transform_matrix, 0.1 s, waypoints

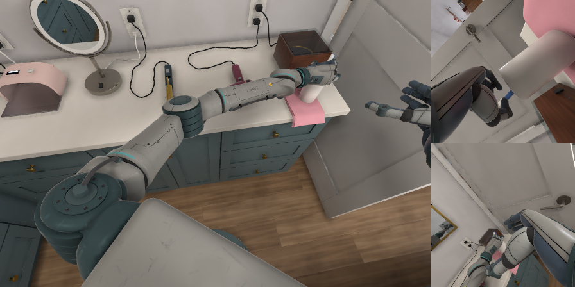R 520 -147 321, 54 80 -28, 83 -56 0, 93, tips 15 -10 122, 21 103 119, 4 105 123, -13 105 119, -28 101 98. L 817 -30 148, 100 -1 -3, 1 100 2, 4, tips 17 -31 106, 17 -69 105, 7 -33 74, -8 -29 67, -18 -30 59. Camera 109 32 606, 44 24 -86, 48 -88 0
right matrix: 0.162 0.829 0.535 0.520 0.232 -0.559 0.796 -0.147 0.959 -0.005 -0.283 0.321; gripper: 0.093; thumb: 0.015 -0.010 0.122; index: 0.021 0.103 0.119; middle: 0.004 0.105 0.123; ring: -0.013 0.105 0.119; little: -0.028 0.101 0.098
left matrix: -0.027 0.006 1.000 0.817 0.017 1.000 -0.005 -0.030 -0.999 0.016 -0.027 0.148; gripper: 0.004; thumb: 0.017 -0.031 0.106; index: 0.017 -0.069 0.105; middle: 0.007 -0.033 0.074; ring: -0.008 -0.029 0.067; little: -0.018 -0.030 0.059

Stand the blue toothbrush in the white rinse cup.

right matrix: 0.158 0.835 0.526 0.519 0.235 -0.550 0.802 -0.146 0.959 -0.003 -0.283 0.321
left matrix: -0.026 0.005 1.000 0.809 0.016 1.000 -0.005 -0.030 -1.000 0.016 -0.026 0.150; gripper: 0.023; thumb: 0.015 -0.016 0.107; index: 0.016 -0.080 0.106; middle: 0.007 -0.035 0.079; ring: -0.008 -0.029 0.072; little: -0.018 -0.031 0.066
